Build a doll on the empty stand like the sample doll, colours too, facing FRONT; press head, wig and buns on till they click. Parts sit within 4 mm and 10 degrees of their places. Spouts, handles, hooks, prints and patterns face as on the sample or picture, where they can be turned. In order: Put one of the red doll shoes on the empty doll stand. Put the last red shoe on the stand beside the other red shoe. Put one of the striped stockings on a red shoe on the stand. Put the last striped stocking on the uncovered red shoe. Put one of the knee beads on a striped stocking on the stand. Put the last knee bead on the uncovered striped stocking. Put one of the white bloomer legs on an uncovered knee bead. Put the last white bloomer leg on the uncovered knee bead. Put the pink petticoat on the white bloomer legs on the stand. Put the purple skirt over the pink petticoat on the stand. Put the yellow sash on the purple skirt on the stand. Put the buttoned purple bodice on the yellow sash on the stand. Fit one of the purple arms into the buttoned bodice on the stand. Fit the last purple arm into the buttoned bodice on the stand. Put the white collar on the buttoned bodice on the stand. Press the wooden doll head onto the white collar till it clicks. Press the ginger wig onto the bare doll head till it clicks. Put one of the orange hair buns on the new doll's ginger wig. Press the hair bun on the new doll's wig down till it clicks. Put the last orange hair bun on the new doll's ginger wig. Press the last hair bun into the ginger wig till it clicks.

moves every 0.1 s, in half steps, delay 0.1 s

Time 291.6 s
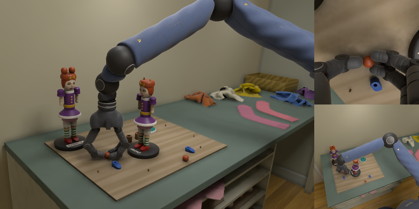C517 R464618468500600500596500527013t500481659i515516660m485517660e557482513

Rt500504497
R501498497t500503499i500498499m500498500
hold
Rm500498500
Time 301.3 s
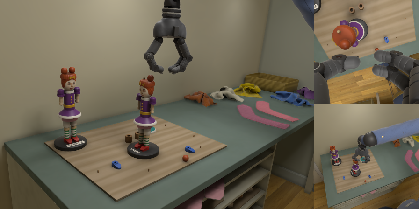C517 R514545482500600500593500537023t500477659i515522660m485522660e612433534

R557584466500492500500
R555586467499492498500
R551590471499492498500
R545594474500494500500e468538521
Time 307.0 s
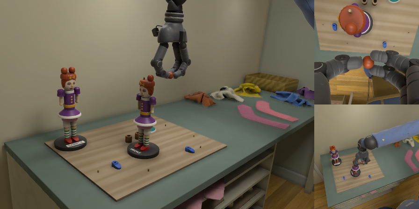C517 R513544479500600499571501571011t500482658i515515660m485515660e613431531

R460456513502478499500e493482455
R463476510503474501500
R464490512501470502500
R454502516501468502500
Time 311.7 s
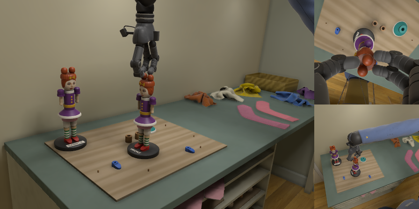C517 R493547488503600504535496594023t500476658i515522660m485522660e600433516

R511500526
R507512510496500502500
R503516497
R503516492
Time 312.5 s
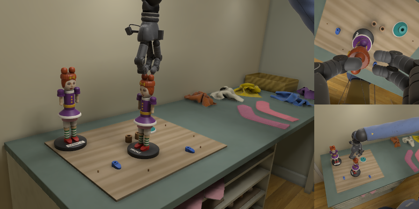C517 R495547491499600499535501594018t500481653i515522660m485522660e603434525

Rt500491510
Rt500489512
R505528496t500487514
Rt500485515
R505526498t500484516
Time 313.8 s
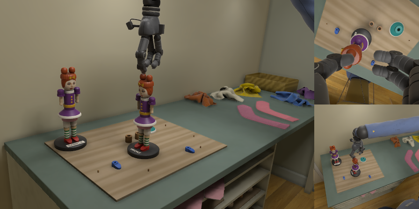C517 R496542495500600499535501594036t500463669i515522660m485522660e606432524

Rt500512491
Rt500510492
R501494497
R506474493e501502506
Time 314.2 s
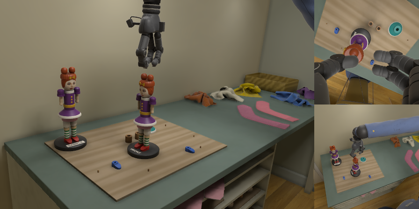C517 R496541495500600500535500594025t500474660i515522660m485522660e607431523

R517450488e510496507
R544442476
R573448462
R591462454
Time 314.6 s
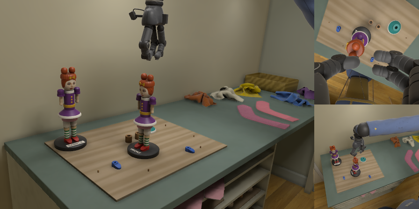C517 R500533493500600500535500594023t500476659i515522660m485522660e611429525

R595476452
R587484455
R576488458
R557490466
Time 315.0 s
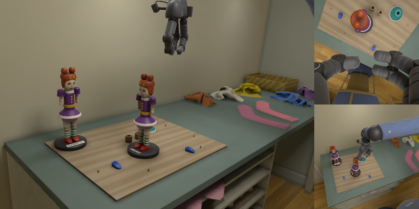C517 R518527484499600500535500594023t500476659i515522660m485522660e624424529

R540494476
R520496487
R508498494
hold
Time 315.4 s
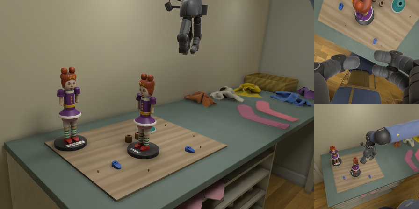C517 R527526480499600500535500594023t500476659i515522660m485522660e629423532

hold
hold
hold
hold
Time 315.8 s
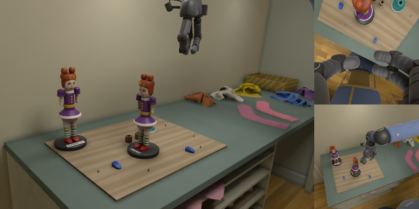C517 R527526480500600500535500594023t500476659i515522660m485522660e629423532

hold
hold
hold
hold
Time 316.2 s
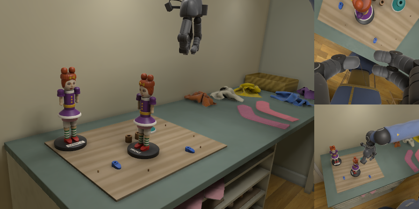C517 R527526480500600500535500594023t500476659i515522660m485522660e629423532

hold
hold
hold
hold
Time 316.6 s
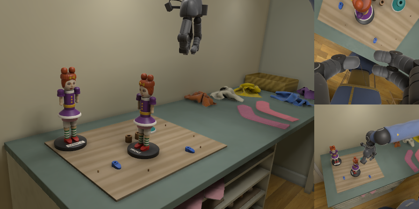C517 R527526480500600500535500594023t500476659i515522660m485522660e629423532

done
